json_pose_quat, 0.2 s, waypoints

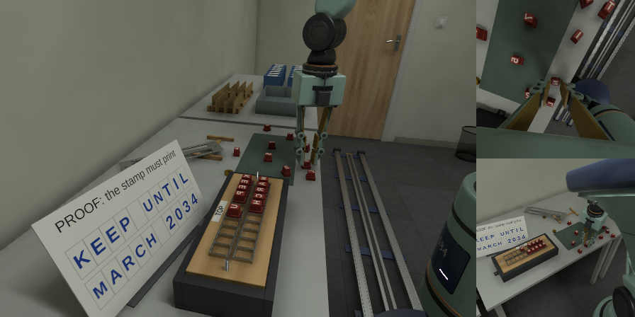R 472 -200 41, -1 0 -100, -96 -29 0, 27. Base. Camera 512 624 413, 18 -88 -43, -98 -21 3
{"arm": {"position": [0.472, -0.200, 0.041], "rotation": [0.001, 0.803, -0.596, -0.002], "gripper": 0.027}, "base": [0.000, 0.000, 0.000]}

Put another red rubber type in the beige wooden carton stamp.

{"arm": {"position": [0.472, -0.201, 0.038]}}
